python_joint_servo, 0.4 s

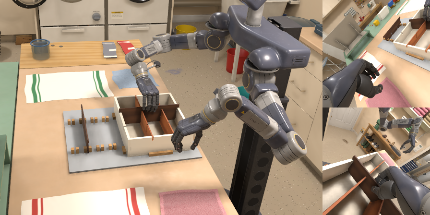R joints 40 71 -84 89 112 -72 -68, 427 -37 97, 0 18 -98, -33 93 17, 0, tips 17 43 124, 21 58 126, 3 53 124, -12 49 121, -28 52 109. L joints 86 69 -54 104 83 -92 -11, 415 392 207, 0 0 -100, -94 34 0, 25, tips 15 -27 124, 21 -67 125, 4 -67 125, -12 -68 122, -28 -70 109. Torso joints 604. Base. Camera 831 1412 1007, -25 -82 -51, -96 26 7
right.servo_j([0.695, 1.246, -1.458, 1.549, 1.959, -1.252, -1.189])
right.gripper.move(0.000)
right.move_thumb(0.017, 0.043, 0.124)
right.move_index(0.021, 0.058, 0.126)
right.move_middle(0.003, 0.053, 0.124)
right.move_ring(-0.012, 0.049, 0.121)
right.move_little(-0.028, 0.052, 0.109)
left.servo_j([1.504, 1.201, -0.942, 1.820, 1.444, -1.608, -0.196])
left.gripper.move(0.025)
left.move_thumb(0.015, -0.027, 0.124)
left.move_index(0.021, -0.067, 0.125)
left.move_middle(0.004, -0.067, 0.125)
left.move_ring(-0.012, -0.068, 0.122)
left.move_little(-0.028, -0.070, 0.109)
torso.move(0.604)
base.move(0.000, 0.000, 0.000)

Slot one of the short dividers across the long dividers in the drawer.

right.servo_j([0.697, 1.217, -1.483, 1.533, 1.939, -1.236, -1.219])
right.move_thumb(0.018, 0.081, 0.101)
right.move_index(0.019, 0.029, 0.111)
right.move_middle(0.005, 0.041, 0.117)
right.move_ring(-0.011, 0.046, 0.119)
left.servo_j([1.501, 1.202, -0.943, 1.818, 1.444, -1.607, -0.196])
left.move_index(0.021, -0.067, 0.126)
